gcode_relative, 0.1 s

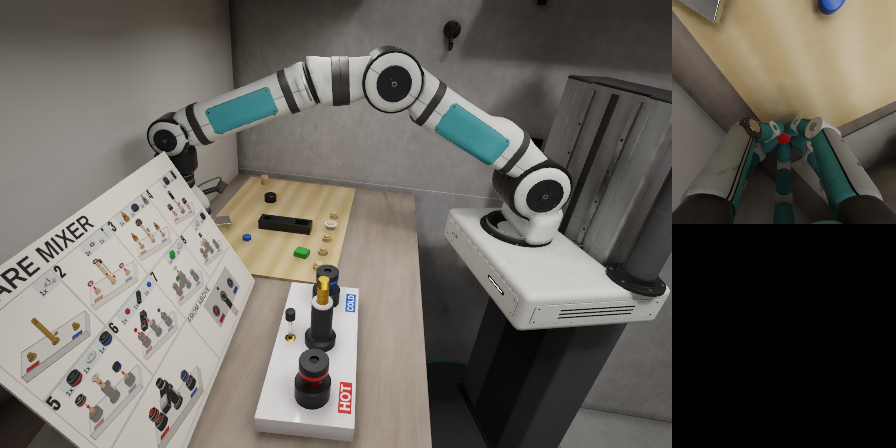R 750 -94 26, 0 0 -100, 21 98 0, 15, tips 0 -14 147, 13 -4 146, 9 12 147, -10 13 147, -15 -5 146. Base. Camera 577 654 501, -17 -86 -48, -99 15 7

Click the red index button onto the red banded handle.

G91 G1 X-1.7 Y-0.7 Z7.9 A0.0 B0.0 C0.0 S0.2
